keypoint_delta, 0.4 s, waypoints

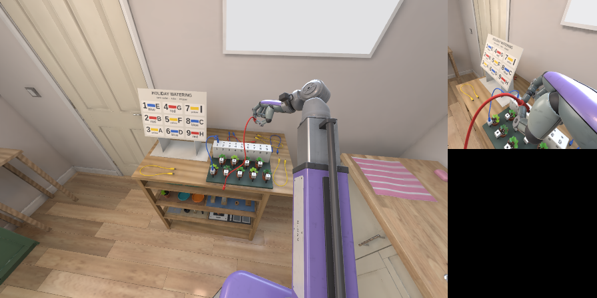R 127 348 537, -51 86 -10, -33 -9 94, 0, tips 18 37 103, 19 59 104, 7 32 70, -8 29 63, -17 31 56. Base. Head 18 43. Camera 1686, 0 68 74, 100 0 0

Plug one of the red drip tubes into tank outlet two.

R487601479479478470480485480t503521486i504482487m500500500r500500499l501500500 B500500500
